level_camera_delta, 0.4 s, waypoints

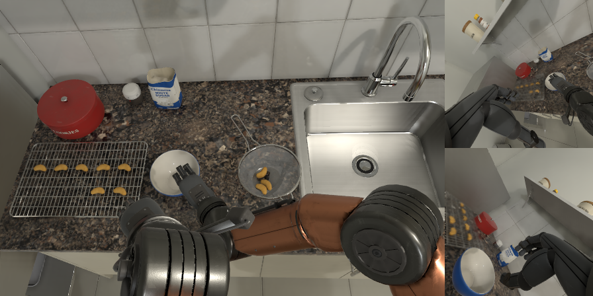R -142 719 307, -29 81 51, -49 -58 64, 47, tips 13 9 104, 17 69 105, 3 69 105, -11 69 102. L -121 464 127, 0 100 0, 69 0 -73, 81, tips 13 10 103, 18 -89 104, 3 -89 105, -11 -90 102. Camera 924, -6 87 49, 100 7 0

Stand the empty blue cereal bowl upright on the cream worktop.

done
